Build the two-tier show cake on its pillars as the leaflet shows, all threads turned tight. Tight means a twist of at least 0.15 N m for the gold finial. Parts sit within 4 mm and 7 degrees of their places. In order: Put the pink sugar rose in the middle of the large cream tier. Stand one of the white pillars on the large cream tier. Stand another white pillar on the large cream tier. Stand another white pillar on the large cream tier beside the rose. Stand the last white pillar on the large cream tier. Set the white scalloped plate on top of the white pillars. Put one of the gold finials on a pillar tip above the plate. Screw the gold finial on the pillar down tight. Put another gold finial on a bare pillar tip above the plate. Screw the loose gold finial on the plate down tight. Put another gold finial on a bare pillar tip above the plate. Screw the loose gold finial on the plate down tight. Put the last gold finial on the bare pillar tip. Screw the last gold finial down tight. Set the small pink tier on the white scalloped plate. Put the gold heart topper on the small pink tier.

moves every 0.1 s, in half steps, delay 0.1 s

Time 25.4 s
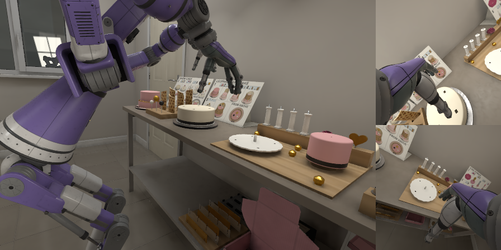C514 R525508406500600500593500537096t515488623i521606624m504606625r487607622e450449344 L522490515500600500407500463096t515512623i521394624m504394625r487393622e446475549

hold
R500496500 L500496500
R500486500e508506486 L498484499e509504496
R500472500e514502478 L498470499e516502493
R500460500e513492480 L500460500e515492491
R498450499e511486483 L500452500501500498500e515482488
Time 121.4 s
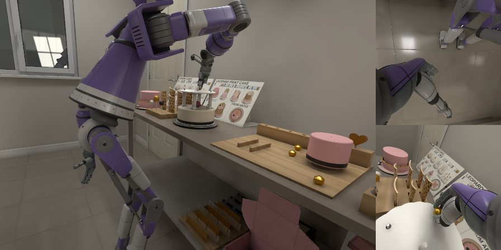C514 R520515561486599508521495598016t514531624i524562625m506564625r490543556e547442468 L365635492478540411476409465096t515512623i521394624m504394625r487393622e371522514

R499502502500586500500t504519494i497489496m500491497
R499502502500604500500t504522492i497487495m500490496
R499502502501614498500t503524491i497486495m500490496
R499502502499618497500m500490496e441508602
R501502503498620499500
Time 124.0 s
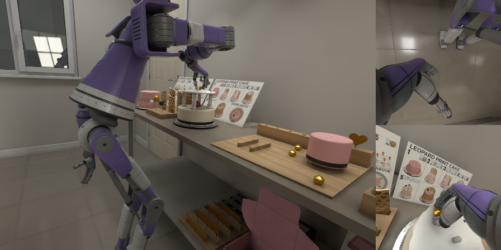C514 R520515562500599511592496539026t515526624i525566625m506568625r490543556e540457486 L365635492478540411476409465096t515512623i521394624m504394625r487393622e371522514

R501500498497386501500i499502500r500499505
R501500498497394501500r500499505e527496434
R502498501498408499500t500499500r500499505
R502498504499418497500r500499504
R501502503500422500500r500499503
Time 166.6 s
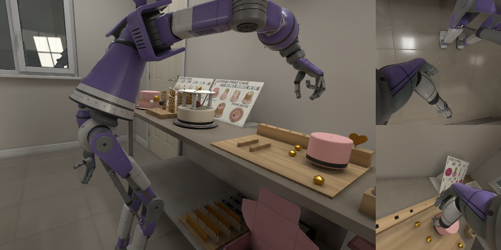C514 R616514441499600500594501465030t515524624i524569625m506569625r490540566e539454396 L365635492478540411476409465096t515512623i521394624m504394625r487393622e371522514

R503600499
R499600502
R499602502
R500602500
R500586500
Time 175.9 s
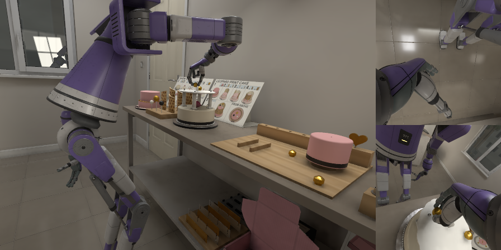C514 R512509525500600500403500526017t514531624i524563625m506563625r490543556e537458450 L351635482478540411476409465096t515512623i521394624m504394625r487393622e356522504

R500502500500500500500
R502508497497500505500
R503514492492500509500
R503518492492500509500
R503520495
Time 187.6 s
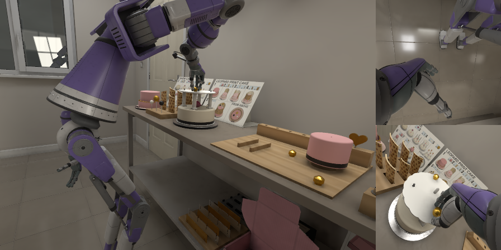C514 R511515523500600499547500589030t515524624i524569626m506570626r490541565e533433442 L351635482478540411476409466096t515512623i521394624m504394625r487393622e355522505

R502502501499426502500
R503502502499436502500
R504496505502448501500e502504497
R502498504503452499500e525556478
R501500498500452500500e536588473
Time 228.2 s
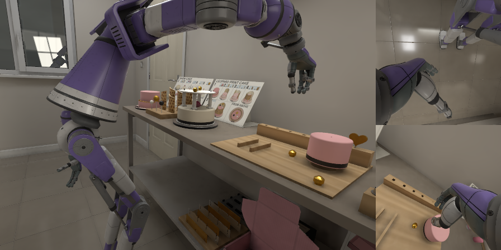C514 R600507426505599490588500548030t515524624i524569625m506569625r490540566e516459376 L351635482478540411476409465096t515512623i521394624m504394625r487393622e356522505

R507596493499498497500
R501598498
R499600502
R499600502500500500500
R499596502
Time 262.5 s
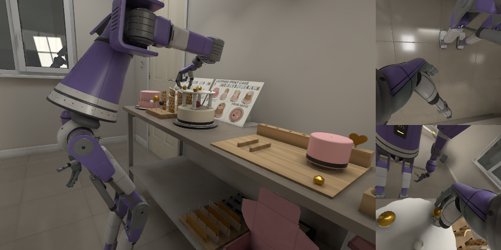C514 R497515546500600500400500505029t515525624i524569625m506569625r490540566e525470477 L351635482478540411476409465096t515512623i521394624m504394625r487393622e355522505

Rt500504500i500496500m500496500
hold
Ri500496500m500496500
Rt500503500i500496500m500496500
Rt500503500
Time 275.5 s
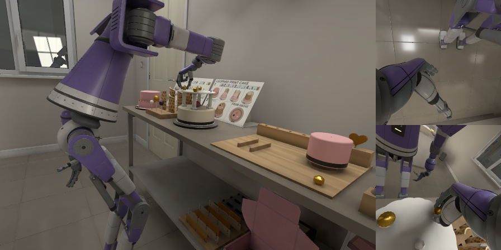C514 R497515547501600500401501512016t515532623i523563625m507563624r490540562e525471476 L351635482478540411476409466096t515512623i521394624m504394625r487393622e356522505

R501500498500606500500t503528488i498485495m499487494r500501497
R501500498502602501500t503524491i498488496m499489496e534472429
R500500500502596501500t502520493i498490497m500491497r500501497
R500500500502590501500t502517494i499492497m500492497r500501498
R500500500500586500500t501514496i499493498m500494498e506482483
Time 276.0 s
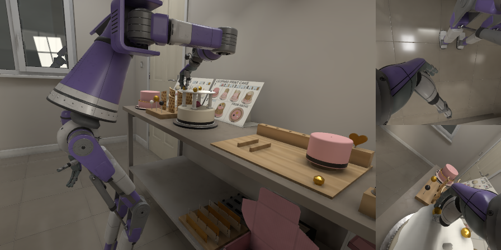C514 R497515546501600500448501585016t515532624i524563625m506563625r490541557e535465458 L351635482478540411476409465096t515512623i521394624m504394625r487393622e355522505

R500502500500586500500t501512496i499494498r500501499e500512500
R502502501500594500500i499493498r500501499
R502500501502600501500t502515496m500493497
R501500503500610500500t502518494i498490497m500491496
R501502503500616500500t503521493i498489497m500490496
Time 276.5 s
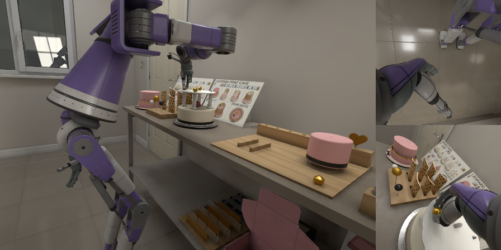C514 R497515546500600500529500596017t515532624i524563625m506563625r490543556e535464459 L351635482478540411476409465096t515512623i521394624m504394625r487393622e355522505

R501500503500620500500m500489496e450506592
R502500501500620500500m500490496e442490593
R500502500498618499500t502520493i498491497m499491496e434460591
R500500500498620499500t502517494i498492497m499492497e429466583
R502500501498622499500t502516496i498493498m500493498e429486573
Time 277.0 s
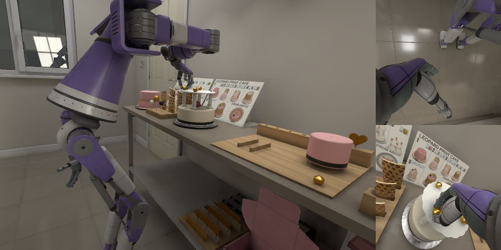C514 R497515546500600500600500507016t515531624i524562625m506563624r490543556e518461486 L350635482478540411476409465096t515512623i521394624m504394625r487393622e355522505

R502502501498616499500t502515496m500494498e433480559
R501500498498616499500e433462550
R501500498501598498500t502513496i499495498m500495498e448472538
R500500500501558498500t502511497i499496499m500496498
Rt504510497i499497499
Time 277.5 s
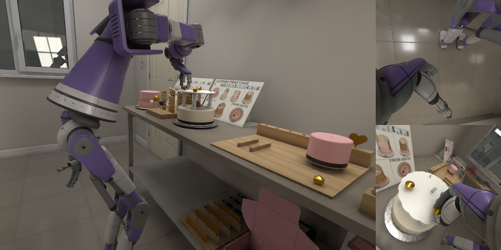C514 R497515547501600500570499428017t513531624i524562625m506563625r490543556e505455497 L351635482478540411476409466096t515512623i521394624m504394625r487393622e356522505

hold
Ri499496499
Rt503507498i500498499m500497499
R501500498499492502500t500501500i500499500m500499500
R501500498499474502500t500499500i500501500m500501500
R502502501502440501500t500499500i500502500m500502500e529496480
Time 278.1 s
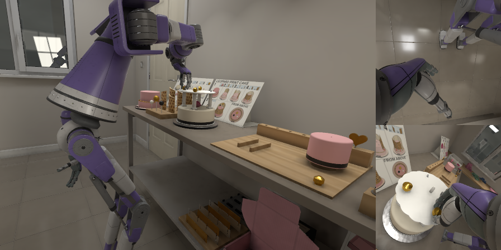C514 R497515547501600500569499428018t513530624i524563625m506564625r490543556e504455497 L351635482478540411476409466096t515512623i521394624m504394625r487393622e355522505

R501502503502414501500t500499500i500503500m500503500e543502468
R500500500500404500500t500498500i500503500m500503500
R498500499500420500500t500496500i500504500m500503500e545502462
R498500499500454500500
R499500502r500499502
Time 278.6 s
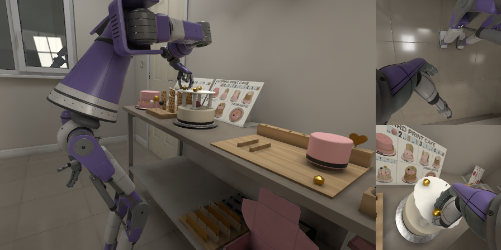C514 R497516547500600500600500492027t513525624i524567625m506568625r490543556e515455489 L351635482478540411476409465096t515512623i521394624m504394625r487393622e355522505

Rt501499500r500498506
Rr500497507
R501500498500500500500t502505500i500497500m500496500r500498508
Ri500491500
R500500500t501505500i500496500m500495500
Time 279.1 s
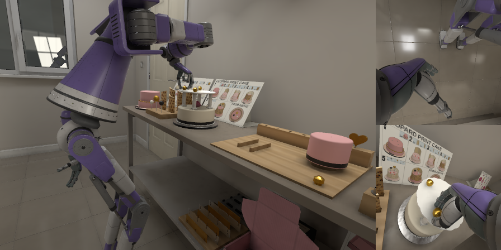C514 R497515547501600500600499494025t514526624i524567625m506567625r490540564e515455489 L351635482478540411476409465096t515512623i521394624m504394625r487393622e355522505

Rt500504500i499496500m500495500
Rt500499500i499500500m500495500
Rt501511497i499495499m500495498r500501499
Rt503527490i498487496m499489494r500500498
Rt505540480i497480492m499482490r500500497
R500500500500506500500t505538481r500500497
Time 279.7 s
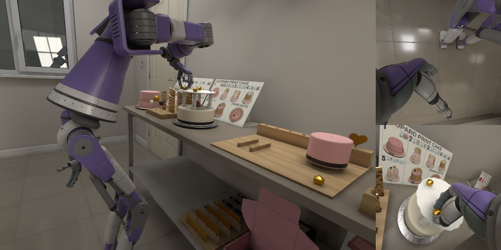C514 R497515547501600500600499494016t515531624i524561625m506562625r490540564e515455489 L351635482478540411476409465096t515512623i521394624m504394625r487393622e355522505

R502500501500522500500t504531487i497484494m499485493r500500497
R502500501500534500500t503528489i498485495m499486494r500500497
R502500501500538500500i498486495r500500497
R501500498500540500500t507531487i498486494m500484493r500501497
R501500498500540500500t509533486i497486494m499483492r500501497e481504516
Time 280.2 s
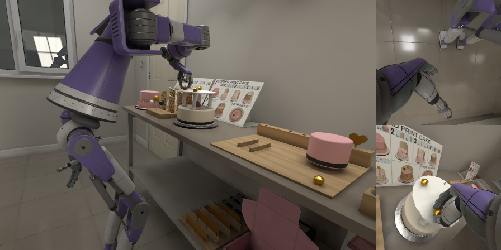C514 R497515547500600500594500466015t511531624i525559625m507563625r490540559e511458492 L351635482478540411476409465096t515512623i521394624m504394625r487393622e355522505

R501500498500540500500t510534485e479492515
R501500498500540500500t510533486r500501498e479488515
R501500498500540500500t510532486i496487495m499484492e479488515
R501500498500540500500t510531487i496488495r500501499e480490513
R501500498500534500500
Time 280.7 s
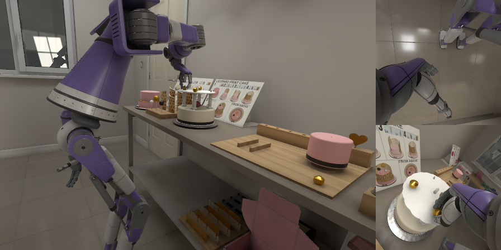C514 R497515547500600500576500435015t510531624i524559625m507563625r490542556e505456496 L351635482478540411476409466096t515512623i521394624m504394625r487393622e355522505

R501500498500520500500t512530487r500501499
hold
Rt513532486i497487495m498483492
hold
R499500497500498500500t509521493i498492497m499489495
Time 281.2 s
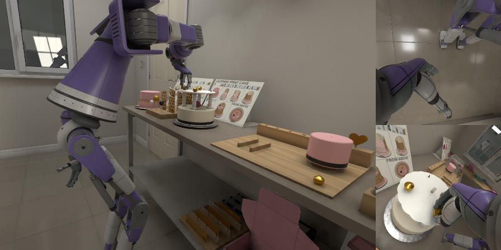C514 R497515547500600500570500429015t510531624i523559625m506563625r490543555e504456497 L351635482478540411476409466096t515512623i521394624m504394625r487393622e355522505

R498500496500492500500t501503499i500498499m501498499e502488497
R498500496500474500500t500499500i500501500m501501500e510488492
R498500499500442500500t500499500i500501500m500502500e526496481
R499500502499416502500t500499500i500502500m500502500e542506470
R499500502499402502500t499498500i500502500m500503500e551504459
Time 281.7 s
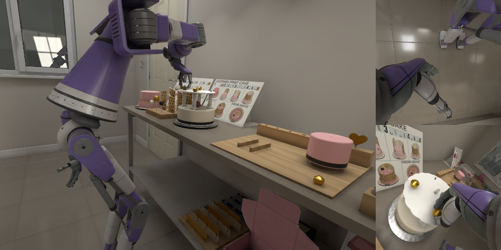C514 R497515547501600500588500452020t511528624i524562625m507565625r490543555e507455495 L351635482478540411476409466096t515512623i521394624m504394625r487393622e356522505

R498500499500416500500t501495500i500506500m500506500r500499503
R498498499501456498500t503496500i500507500m500503500r500499505
R500500500500484500500t504498500i500505500m499502500r500499505
Rr500499506
Rr500499505
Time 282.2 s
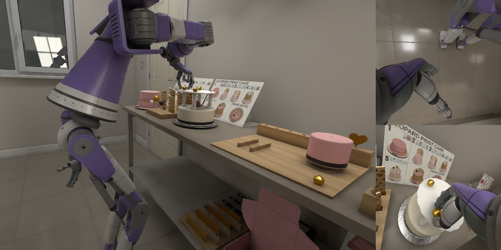C514 R497515547501600500600499498030t514524624i524569625m506570625r490541561e515454488 L351635482478540411476409465096t515512623i521394624m504394625r487393622e356522505

R500500500t501504500i500497500m500496500r500499505
Rt501510500i500491500m500490500
Rt501506499i499498500m500497499r500500501
Rt502520494i498491497m499492496r500500498
Rt504533486i498486495m499486493r500500497
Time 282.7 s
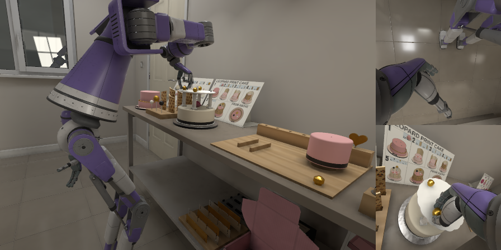C514 R497515547500600500600500498020t515529624i523564625m506565625r490541566e515454488 L351635482478540411476409465096t515512623i521394624m504394625r487393622e356522505

Rt505536483i498483494m499483492r500500497
R503500499500508500500r500500497
R503500499500524500500t505536482i497484493r500500497
R503500499500538500500m500484492r500500497
R503500499500544500500m500483492r500500497
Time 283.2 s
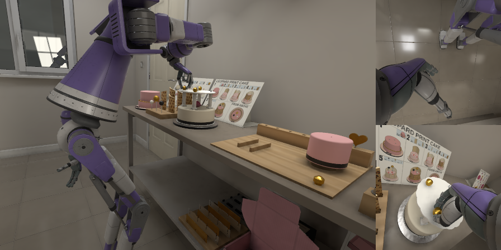C514 R497515547500600500599500484015t512532623i523561624m506564624r490541560e513456490 L351635482478540411476409466096t515512623i521394624m504394625r487393622e356522505

R504500498500546500500
R502500497498546499500t510536482i498485494r500501497e479510518
R502500497498546499500e477496519
R502500497500546500500t514536482i498487495e478490517
R500500496500540500500t516536482m498481491r500501499e481490512
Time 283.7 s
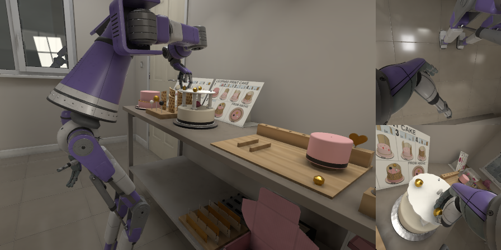C514 R497515547500600500586500450014t507533623i523559623m507565624r490542557e508457494 L351635482478540411476409466096t515512623i521394624m504394625r487393622e355522505

hold
R500498496498508499500
Rt517536481m499480491r500501500
hold
Rt511523491i498492497m499488495
Rt501504499i499498499m499498499r500499500
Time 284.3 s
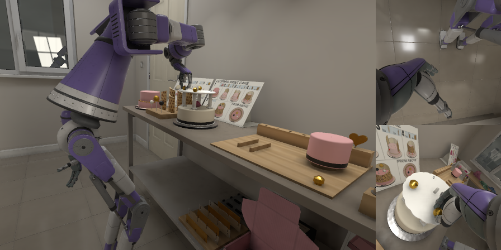C514 R497515547500600500579500439015t508532623i524560624m507565624r490543556e506456496 L351635482478540411476409466096t515512623i521394624m504394625r487393622e355522505

Rt499499500i500501500m499500500
Rt500499500i500502500m500501500
Rt501499500i500502500m500502500
Rt501499500i500502500m500503500
Rt503494500i500506500m500505500r500499503
Rt506494501i500507501m500503501r500499505
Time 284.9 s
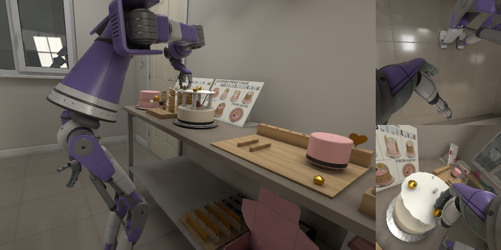C514 R497515547500600500579499438021t507529623i524563624m506567624r490542556e506456496 L351635482478540411476409465096t515512623i521394624m504394625r487393622e355522505

R500494500t506496501m500500501r500499507
R500476500t504499501i500501501r500499506e499478497
R500460500500490500500t502501501i500500501m500499500r500499504e503462492
R500456500500464500500r500500503e512456484
R501460498500444500500t501501500e523458474
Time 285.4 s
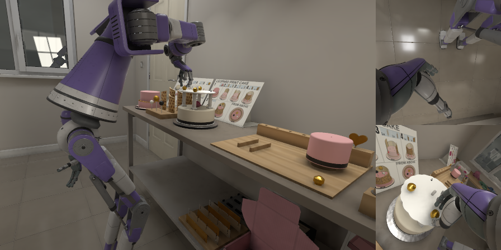C514 R497511547501600500580499440030t514523624i524569625m506569625r490540564e506452495 L351635482478540411476409465096t515512623i521394624m504394625r487393622e355522505

R505464492500434500500e533454462
R517468473500440500500e547458447
R538478439500462500500e560456426
R558488407500480500500e556434405
R569494390500496500500e556438391
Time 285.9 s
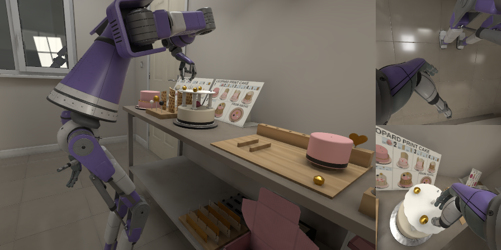C514 R501502540501600500599499485029t515524624i524569626m506569625r490541566e516440483 L351635482478540411476409466096t515512623i521394624m504394625r487393622e355522505

R577496380499506502500e558468383
R581500381499508502500e556488375
R584500383497508501500
R587500387497508501500
R591500387498508499500
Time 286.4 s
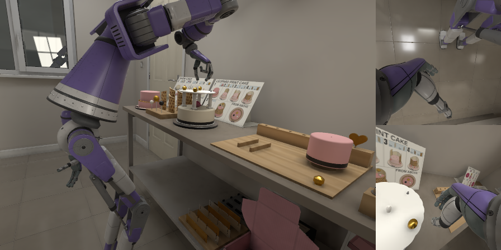C514 R524501507500600500598500483029t515524624i524569626m506569625r490541566e533433443 L351635482478540411476409466096t515512623i521394624m504394625r487393622e356522505

R595500392500508500500e512518359
R598500391500508500500e498520360
R597498393498508499500e488528363
R589500391498508499500e480544372
R580500382498508499500
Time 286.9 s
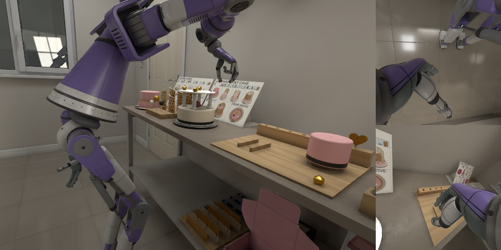C514 R547501481500600500597500477029t515524624i524569626m506569625r490541566e533438413 L351635482478540411476409466096t515512623i521394624m504394625r487393622e355522505

R571502374498508499500
R558500369501508498500
R547500367501506498500
R538500366498506499500
R537500361498508499500
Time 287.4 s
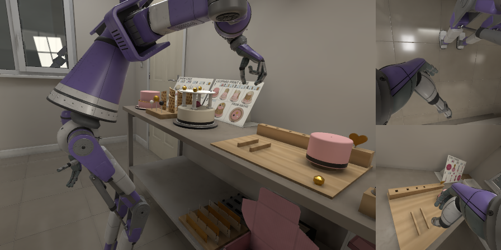C514 R565501443500600501595500470029t515524624i524569626m506569625r490541566e516457376 L351635482478540411476409465096t515512623i521394624m504394625r487393622e355522505

R539500362498508499500
R543500362498508499500
R551500365500508500500
R558500372500508500500e462528479
R564502375498506499500e480520490 Le503502492
